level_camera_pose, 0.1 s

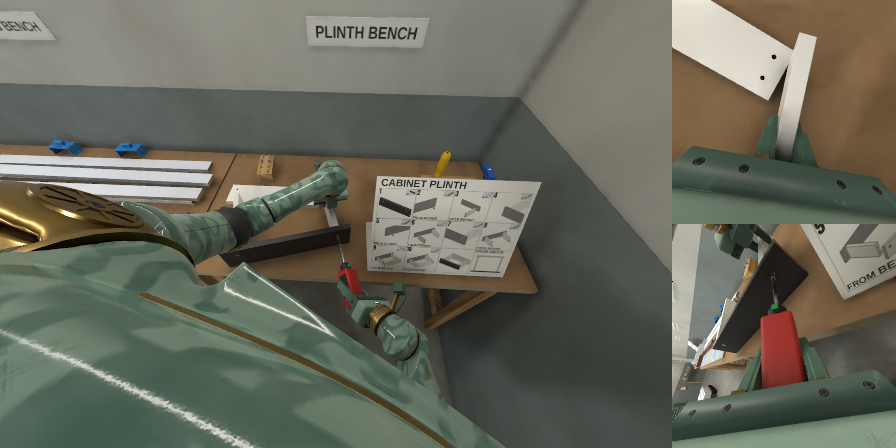R 35 615 224, -53 43 73, 75 63 17, 42. L -30 612 530, -10 92 37, 97 1 23, 18. Base. Head 33 54. Camera 670, 0 81 58, 100 0 0
R509654306447543573575563517042 L493653383490592537597501523018 B500500500 E500500

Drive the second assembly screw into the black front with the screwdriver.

R508654307446543573574565516032 L493653381492593537598500522000
